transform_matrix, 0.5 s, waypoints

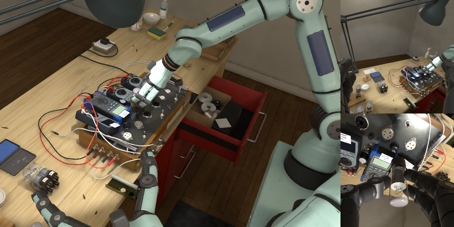R 686 -66 242, 48 18 -86, -36 93 0, 20, tips 0 -22 176, 15 21 178, -15 22 178. L 460 515 546, 77 -62 -13, -58 -77 24, 152, tips 0 92 177, 15 -91 178, -15 -91 178. Camera 257 818 1017, 24 -72 -65, -89 -43 14
right matrix: -0.804 -0.357 0.476 0.686 -0.307 0.934 0.183 -0.066 -0.510 0.001 -0.860 0.242; gripper: 0.020; thumb: 0.000 -0.022 0.176; index: 0.015 0.021 0.178; middle: -0.015 0.022 0.178
left matrix: 0.254 -0.585 0.770 0.460 0.112 -0.774 -0.624 0.515 0.961 0.244 -0.131 0.546; gripper: 0.152; thumb: 0.000 0.092 0.177; index: 0.015 -0.091 0.178; middle: -0.015 -0.091 0.178

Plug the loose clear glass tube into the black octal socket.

right matrix: -0.814 -0.329 0.478 0.689 -0.282 0.944 0.170 -0.241 -0.508 0.003 -0.862 0.212; gripper: 0.006; thumb: 0.000 0.001 0.166; index: 0.015 0.003 0.171; middle: -0.015 0.003 0.171
left matrix: 0.255 -0.583 0.771 0.460 0.111 -0.775 -0.623 0.515 0.960 0.245 -0.133 0.546
